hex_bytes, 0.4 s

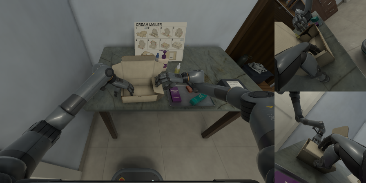R 146 511 472, -69 72 -3, -72 -69 -2, 45, tips 17 16 124, 26 77 125, 6 78 124, -15 78 121. L -88 562 448, -2 100 -1, -99 -3 -15, 85, tips 17 4 123, 28 -97 125, 6 -97 125, -17 -98 121. Base. Head 0 50. Camera 1332, 0 76 65, 100 0 0

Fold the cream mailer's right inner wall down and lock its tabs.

7FF88F8F29298088018958008008008008008008008008008008008008017FD80A7E88067F32498008008008008008008007E57FA800800800800800800800800
